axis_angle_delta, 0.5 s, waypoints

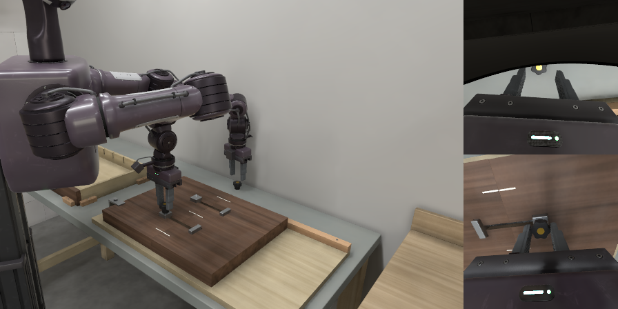R 318 72 83, 0 0 -100, -47 88 0, 33. L 644 287 46, 5 2 -100, 33 -94 0, 52. Base. Camera 147 -933 630, 34 87 -35, 94 -35 3

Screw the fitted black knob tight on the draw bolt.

right position: 0.0 0.0 -0.2; rotation: 0.00 0.00 -1.00 63.9; gripper: 2.3
left position: 0.0 0.0 0.0
base: 0.0 0.0 0.0
